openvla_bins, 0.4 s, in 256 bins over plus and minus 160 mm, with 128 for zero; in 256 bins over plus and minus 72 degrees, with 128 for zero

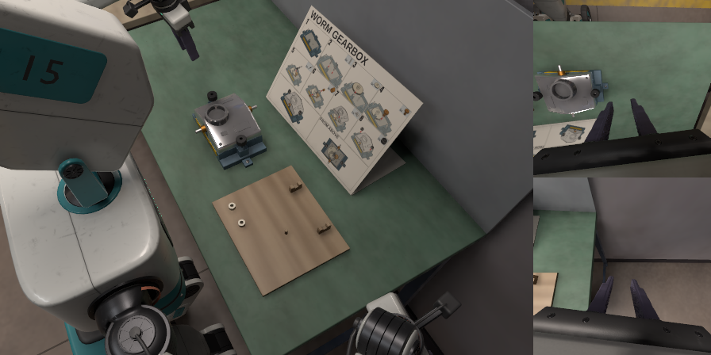R 263 288 725, 45 34 83, 35 79 -51, 40. L -212 -350 1132, 15 39 91, -59 -70 40, 40. Base. Camera 936, -2 -54 -84

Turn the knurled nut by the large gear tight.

128 128 128 128 128 128 80 108 103 131 134 123 107 80 128 128 128
